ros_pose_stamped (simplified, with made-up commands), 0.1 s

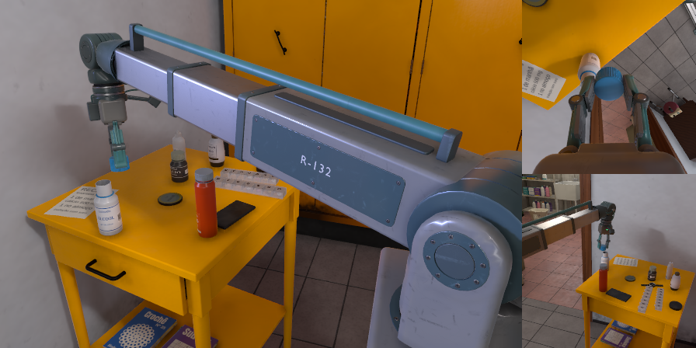R 724 -296 196, -7 9 -99, -69 72 11, 38. Base. Camera 147 419 548, 30 -86 -41, -95 -32 0
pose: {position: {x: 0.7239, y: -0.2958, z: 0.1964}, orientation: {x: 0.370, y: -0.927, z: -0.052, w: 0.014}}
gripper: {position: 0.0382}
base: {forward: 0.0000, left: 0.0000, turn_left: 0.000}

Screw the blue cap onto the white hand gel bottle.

pose: {position: {x: 0.7442, y: -0.2995, z: 0.2064}, orientation: {x: 0.613, y: -0.788, z: -0.061, w: -0.003}}
gripper: {position: 0.0291}
base: {forward: 0.0000, left: -0.0001, turn_left: 0.000}
